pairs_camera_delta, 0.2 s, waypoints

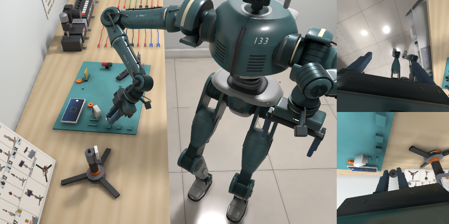R -227 24 1259, -65 63 43, 34 74 -58, 23. L 313 78 838, 0 70 71, -85 -37 37, 110. Base. Camera 1025, 0 -70 -71

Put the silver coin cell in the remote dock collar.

R: position x=+31 y=+94 z=-129 rotation rx=-13.0 ry=-14.4 rz=+16.0 grip=-23 | L: position x=+0 y=+0 z=+0 | base forward=-1 left=+0 turn_left=+0.0
